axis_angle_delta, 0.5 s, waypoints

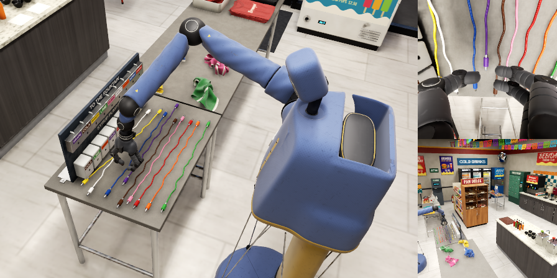R 796 5 109, 1 11 -99, -100 8 0, 25, tips 0 -24 158, 15 23 160, -15 23 160. Base. Camera 150 1082 1547, 16 -69 -71, -95 -30 8

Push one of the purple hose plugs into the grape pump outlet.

position: 0.5 0.6 -1.1; rotation: 0.18 -0.15 0.97 1.9; gripper: 2.5; thumb: 0.0 0.0 0.0; index: 0.0 0.0 0.0; middle: 0.0 0.0 0.0
base: 0.0 0.0 0.0
